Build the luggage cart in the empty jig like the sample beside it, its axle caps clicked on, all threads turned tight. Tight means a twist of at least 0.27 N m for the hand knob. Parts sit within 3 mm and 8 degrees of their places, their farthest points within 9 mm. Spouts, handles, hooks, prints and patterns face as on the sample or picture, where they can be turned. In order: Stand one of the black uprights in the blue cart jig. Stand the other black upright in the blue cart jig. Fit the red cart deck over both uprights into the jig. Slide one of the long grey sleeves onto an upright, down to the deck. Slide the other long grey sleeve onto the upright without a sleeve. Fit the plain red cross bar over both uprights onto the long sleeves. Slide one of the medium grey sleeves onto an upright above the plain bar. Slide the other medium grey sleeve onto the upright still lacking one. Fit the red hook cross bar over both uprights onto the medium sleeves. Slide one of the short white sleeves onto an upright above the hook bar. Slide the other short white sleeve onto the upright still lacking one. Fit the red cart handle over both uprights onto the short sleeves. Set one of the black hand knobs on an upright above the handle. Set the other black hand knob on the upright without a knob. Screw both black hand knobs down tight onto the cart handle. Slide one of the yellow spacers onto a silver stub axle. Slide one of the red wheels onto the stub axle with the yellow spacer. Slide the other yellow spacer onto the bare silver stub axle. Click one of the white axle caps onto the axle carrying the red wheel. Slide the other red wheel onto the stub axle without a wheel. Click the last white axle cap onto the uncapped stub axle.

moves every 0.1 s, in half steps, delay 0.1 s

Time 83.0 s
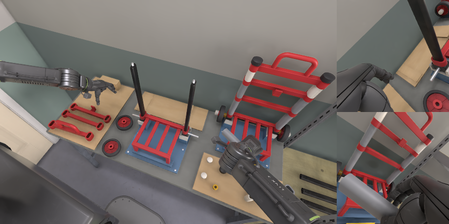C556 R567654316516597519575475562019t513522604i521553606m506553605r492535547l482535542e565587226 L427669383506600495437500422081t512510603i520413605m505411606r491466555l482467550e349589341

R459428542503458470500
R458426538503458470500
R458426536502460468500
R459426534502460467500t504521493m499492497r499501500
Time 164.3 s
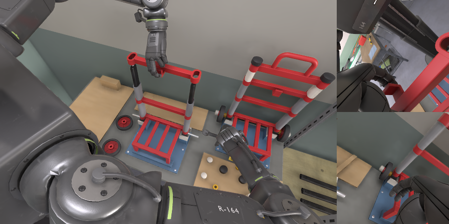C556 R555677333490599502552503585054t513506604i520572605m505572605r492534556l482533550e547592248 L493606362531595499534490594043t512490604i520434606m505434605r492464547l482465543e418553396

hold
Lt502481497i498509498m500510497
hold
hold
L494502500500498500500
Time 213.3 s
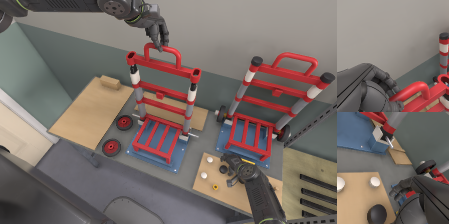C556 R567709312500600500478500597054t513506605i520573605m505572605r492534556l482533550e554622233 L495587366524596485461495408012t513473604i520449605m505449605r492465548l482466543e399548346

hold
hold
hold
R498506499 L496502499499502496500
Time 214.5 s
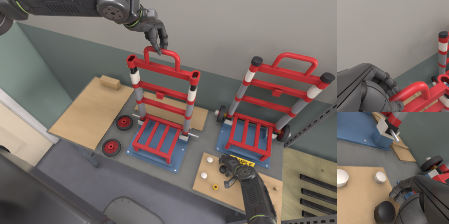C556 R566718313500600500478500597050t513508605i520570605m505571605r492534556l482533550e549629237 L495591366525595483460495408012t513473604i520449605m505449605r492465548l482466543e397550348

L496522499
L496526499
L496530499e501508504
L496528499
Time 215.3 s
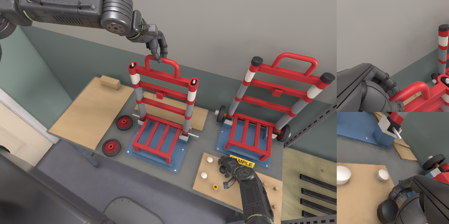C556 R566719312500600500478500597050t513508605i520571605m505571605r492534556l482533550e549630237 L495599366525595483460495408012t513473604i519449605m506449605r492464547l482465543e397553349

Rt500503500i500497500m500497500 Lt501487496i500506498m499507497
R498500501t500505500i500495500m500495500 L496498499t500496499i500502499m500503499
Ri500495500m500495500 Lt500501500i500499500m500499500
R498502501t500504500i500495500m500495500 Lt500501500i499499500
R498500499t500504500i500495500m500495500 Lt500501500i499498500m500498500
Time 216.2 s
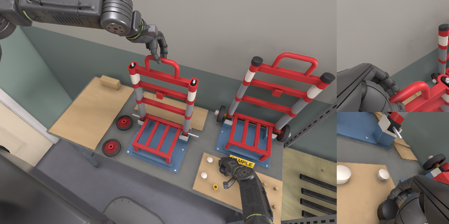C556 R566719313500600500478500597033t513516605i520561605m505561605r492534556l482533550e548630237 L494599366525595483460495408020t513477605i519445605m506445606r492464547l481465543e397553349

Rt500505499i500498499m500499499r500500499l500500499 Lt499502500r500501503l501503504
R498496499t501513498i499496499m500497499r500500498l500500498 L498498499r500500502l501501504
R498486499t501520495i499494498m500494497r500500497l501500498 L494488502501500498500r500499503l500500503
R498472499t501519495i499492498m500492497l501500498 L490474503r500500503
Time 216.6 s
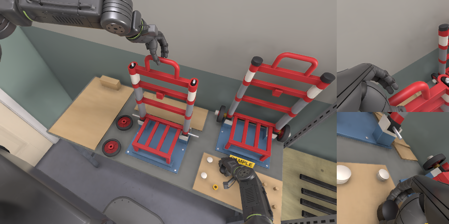C556 R566719313500600500478500597030t513516604i520559605m505559605r492534555l482533550e548630237 L494599366525595483460495408029t513482605i520440605m506439606r492466551l482467547e397553349

R494448502t501518496i499490498m500490497r500500498l501501498 L483454507
R488426503500498500500r500500498 L476438510r500500502l500500501
R469402508500492500500r500500498l500500498 L461436518502500499500r500500501
R448388514500488500500r500500498l500500498e541426475 L447444526504502501500r500500501
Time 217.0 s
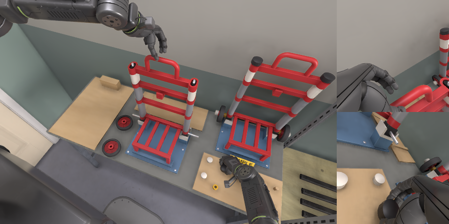C556 R566711313500600500477500597028t513518604i520558605m505559605r492534552l483534547e553623233 L492592368526595484460496408029t512482605i520440605m506439606r492466555l482467549e394551348

R427380519500482500500e537426482 L431476535509504504500e445498496
R413380523499480498500r500500498l500500498 L417508538512506505500e434510499
R403384525498476499500 L408544543512506507500e426524503
R400386528498476499500r500500498l500501498 L405570546515506509500
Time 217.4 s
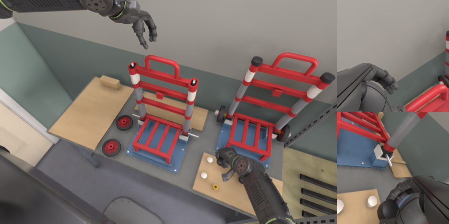C556 R557695316501600500470500595028t513518604i520558605m505559605r492534550l482533545e558614230 L484587372524596487459499409029t512482605i520440605m506439606r492466555l482467550e387550347

R396388529498474501500 L405588548515506510500
R397390531500474500500 L409598547513504511500
R395392532500474500500r499501499l500501499 L413604546513504511500
R397392531500476500500 L419608546512504513500e449548501
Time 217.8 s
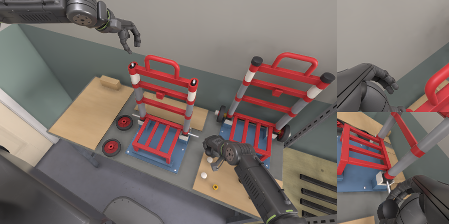C556 R539675321502600500456501590028t513518604i520558605m505559605r492534548l482534543e560606232 L467602381519598495456504411029t512482605i520440605m506439606r492466555l482467550e372560348

R397392531498476501500 L423610545512502513500e459546501
R397392531499476502500 L427612546510502514500e467544500
R399392533499478502500r500501499 L429616544510502514500e471548501
R400392535499478504500 L428616542510502514500e473548501
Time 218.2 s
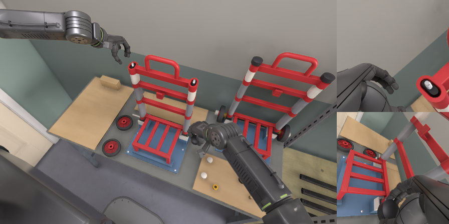C556 R522658326502600499444502583028t513518604i520558605m505559605r491535547l482535543e560603240 L454620389512599501454506412029t512482605i520440605m506439606r492466555l482467550e365567348

R400390537499480504500 L428618540507502513500e475548500
R400390535497480505500 L429618535506502513500e482546501
R402390536497480505500 L428618531505502511500
R402392538498480507500 L427618528503504510500
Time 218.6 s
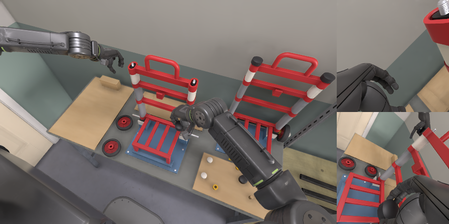C556 R508643331500600499436501577028t513518604i520558605m505559605r491536547l482535542e559600249 L444637395505600504452506412029t512482605i520440605m506439606r492466555l482467550e362573348

R405392541498480507500 L425614522500504508500e478558495
R404392544500480506500 L428608519500506508500e480558495
R406396552499478504500 L436594515500506506500e484548496
R409400561499476504500 L447580510500504506500e493534498
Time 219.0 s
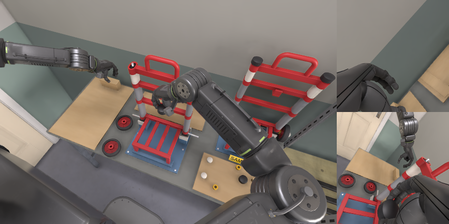C556 R491624339497600497427500568028t513518604i520558605m505559605r491536547l482535542e552593269 L431658400500600505449504414029t512482605i520440605m506439606r492466555l482467550e358583347

R414406574501472504500e425442607 L460558506
R421412585501470502500e412430604 L472540503499502502500e503512503
R431424601504466499500e395420602 L484522502e504508499
R441440613503462497500e377418597
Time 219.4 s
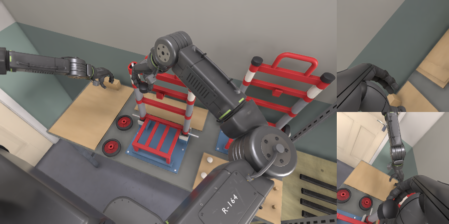C556 R479610350496600496419499558028t513518604i520558605m505559605r491536547l482535542e543585282 L425667402498600504448502415029t512482605i520440605m506439606r492466555l482467550e357586347

R450456617505462497500e362430588
R459472610507464496500e351440577
R471496586507472496500e367468560
R481516563507478496500e386484545
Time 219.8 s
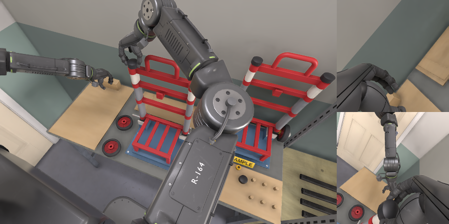C556 R469602370499600496407500538028t513518604i520558605m505559605r491536547l482535542e516572299 L424669402498600504448502415029t512482605i520440605m506439606r492466555l482467550e357586347

R493528535e429502527
R498532515e464506514
R502524501
hold
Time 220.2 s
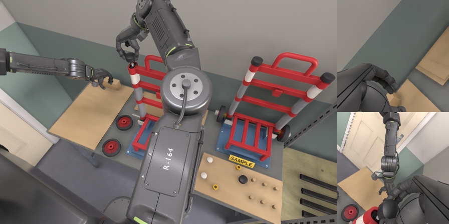C556 R467606377500600498405501531028t513518604i520558605m505559605r491536547l482535542e508572302 L424668402498600504448502415029t512482605i520440605m506439606r492466555l482467550e357586347

hold
hold
Rt502518496r500501500
hold
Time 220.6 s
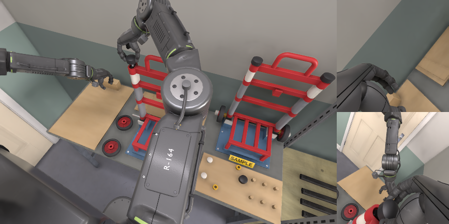C556 R467607377500600499405501531028t513518604i520558605m505559605r491536547l482535542e509572302 L424668402498600504448502415029t512482605i520440605m506439606r492466555l482467550e357586347

hold
hold
R504500493 L505498495
R506500492 L507498494
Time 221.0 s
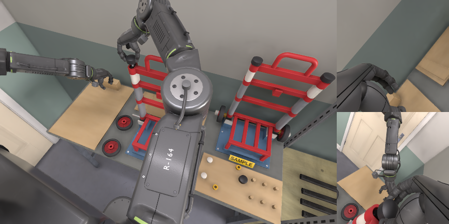C556 R467607377500600499405501531028t514518605i520558605m505559605r492536547l482535542e509572302 L424668402498600504448502415029t512482605i520440605m506439606r492466555l482467550e357586347

hold
hold
hold
R500498494
hold
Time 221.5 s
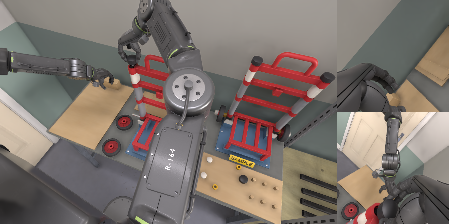C556 R467608377500600499405501531028t514518605i520558605m505559605r492536547l482535542e510572301 L425668402498600504448502415029t512482605i520440605m506439606r492466555l482467550e357587347

hold
R501502496501500504500
R503504495503500505500
R503510495
R503512495
R500512494
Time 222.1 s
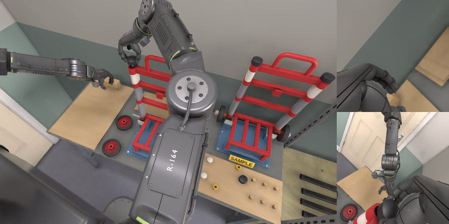C556 R468608377499600500405499531028t514518605i520558605m505559605r492536547l482535542e511573301 L425668402498600504448502415029t512482605i520440605m506439606r492466555l482467550e357587347

R501510496501500502500
R501508496501512502500
R501504496500530500500
R501500496498562501500
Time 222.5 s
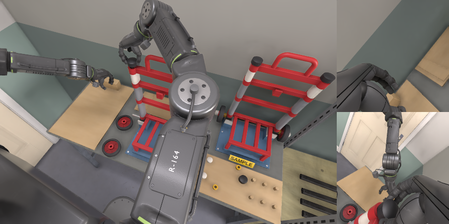C556 R468610377498600500406498533028t514518605i521558606m506559605r492536547l482535542e514574300 L425668402498600504448502415029t512482605i520440605m506439606r492466555l482467550e357587347

R501500496498594499500e549444466
R501500496498616501500
R501500496498626501500e499386463
R500500494499630502500
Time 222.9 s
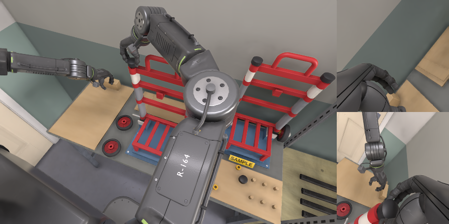C556 R468611377499600500433500575028t513518605i521558605m506559605r492536547l482535542e520562295 L425668402498600504448502415029t512482605i520440605m506439606r492466555l482467550e357587347

R501500496499630502500e434396484 L499498498
R503500495498632501500e430442502
R503500497498632501500e438494523
R503500497499626498500e444532538
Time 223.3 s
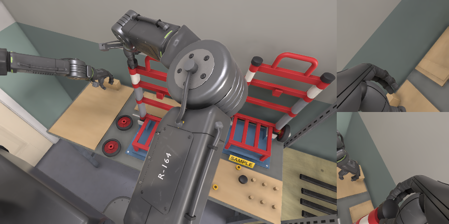C556 R468611376498600499498501600028t513518605i521558605m506559605r492536547l482535542e511550293 L425668402498600504448502415029t512482605i520440605m506439606r492466555l482467550e357587347

R502500499499616498500e445552543
R501500498499586498500
R501500496500552500500
hold
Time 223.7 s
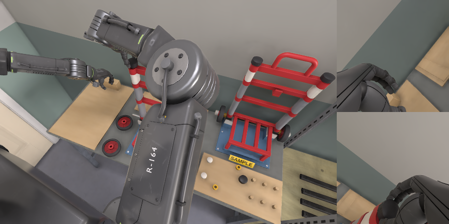C556 R468611377498600500551501586028t513517605i521558605m506559605r492536547l482535542e505555297 L425668402498600504448502415029t512482605i520440605m506439606r492466555l482467550e357586347

hold
hold
hold
R501498496t501512497i499494498m500494498e500514506
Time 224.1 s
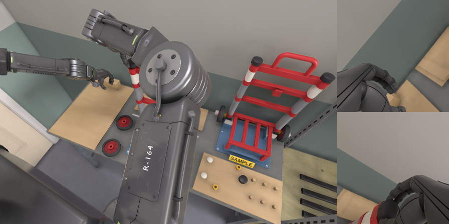C556 R468611377498600501559501581028t513518605i521558605m506559605r492536547l482535542e503556298 L425668402498600504448502415029t512482605i520440605m506439606r492466555l482467550e357586347

R499496496498500501500t500503500i500499500m500498500e502518506
R501496496t500499500i500501500m500501500e502516506
R501496496t500499500i500501500m500501500e500512506
Rt500499500i500502500m500502500
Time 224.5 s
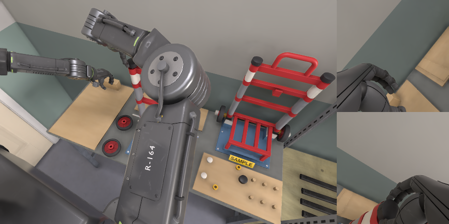C556 R468610377498600500559501581032t513516605i521559606m506560605r492536547l482535542e504557299 L425668402498600504448502415029t512482605i520440605m506439606r492466555l482467550e357586347

Rt500498500i500502500m500502500
Rt500494500i499508500m500507500r500500501l500499501
Rt500492500i499513500m500510500r500497503l500498504
Rt500494500i499510500m500507500r500499504l500499503
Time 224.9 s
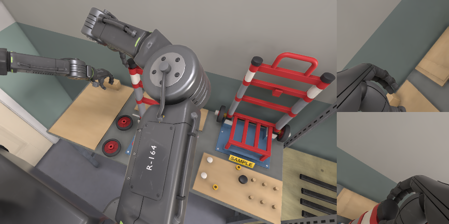C556 R468610377498600500559502581041t513512605i520565606m506565606r492536547l482535543e504558299 L425668402498600504448502415029t512482605i520440605m506439606r492466555l482467550e357586347

Ri500504500r500498504l501498503
R501492496i500499500r500500505l501499504
R501480496502500499500
R503462495
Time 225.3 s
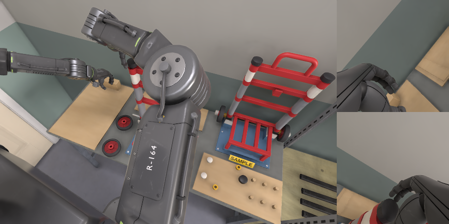C556 R468610377498600500559502581051t513507605i520571606m506570606r492534553l482532548e504557299 L425668402498600504448502415029t512482605i520440605m506439606r492466555l482467550e357586347

R505442495504500501500t500501500r500500502l500500501
R515428486
R531416469502494501500l500500501e533456469
R555418448502490499500e554434446
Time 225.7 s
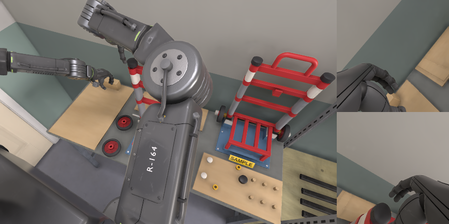C556 R469601376498600501559500581050t513508605i520571606m506570606r492534555l482532549e506553296 L425668402498600504448502415029t512482605i520440605m506439606r492466555l482467550e357586347

R576428426502484499500e574416419
R594444411502480499500e585412397
R608466399502478499500e599432387
R614488398500478500500e609464387
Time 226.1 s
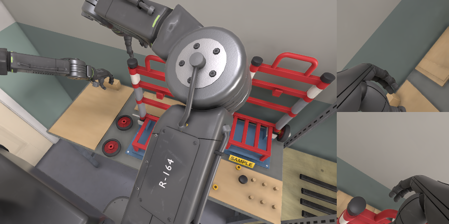C556 R481590366498600503552498586050t513508605i520571606m506570606r492534556l482532550e520539281 L425668402498600504448502415029t512482605i520440605m506439606r492466555l482467550e357586347

R616512399500480500500e615496393
R616534407501484502500
R616554416501486502500
R614570422499488502500
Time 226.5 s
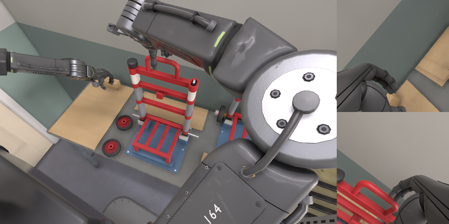C556 R499592350497600504542497591050t513508605i520571606m506570606r492534556l482532550e538540264 L425668402498600504448502415029t512482605i520440605m506439606r492466555l482467550e357586347

R612582429499490504500
R609588434499492504500
R604594440499494504500
R603600444499496504500
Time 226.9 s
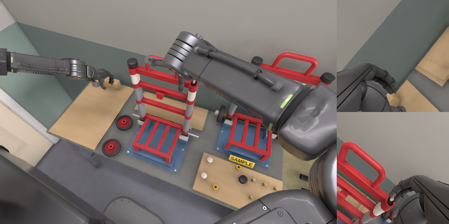C556 R517605340495600504537498593050t513508605i520571606m506570606r492534556l482532550e552552250 L425668402498600504448502415029t512482605i520440605m506439606r492466555l482467550e357586347

R600604447499496504500
R598608449501498504500
R595610452501498504500
R593612453501498504500
